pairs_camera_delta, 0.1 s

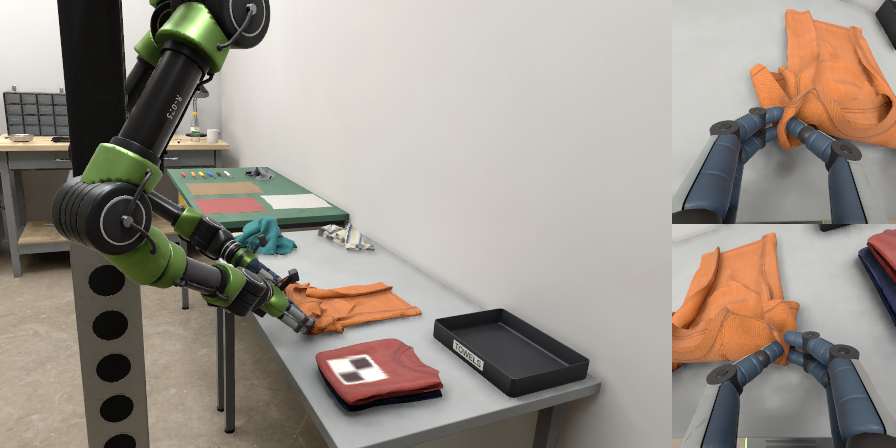R -69 224 1178, 64 53 55, 39 39 -83, 0, tips 0 -9 143, 12 9 145, -12 9 145. L -152 166 1374, 71 58 40, 40 13 -90, 1, tips 0 10 143, 12 -8 145, -12 -8 146. Base. Camera 1372, 5 -96 -27

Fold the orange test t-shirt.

R: position x=+0 y=+1 z=-3 rotation rx=-0.3 ry=-0.9 rz=+1.3 grip=+23 thumb thumb_x=+0 thumb_y=-14 thumb_z=+3 index index_x=+0 index_y=+13 index_z=+2 middle middle_x=+0 middle_y=+12 middle_z=+2 | L: position x=-2 y=+0 z=+2 rotation rx=-0.8 ry=-0.3 rz=+1.0 grip=+22 thumb thumb_x=+0 thumb_y=+13 thumb_z=+2 index index_x=+0 index_y=-13 index_z=+1 middle middle_x=+0 middle_y=-13 middle_z=+1 | base forward=+0 left=+0 turn_left=+0.0
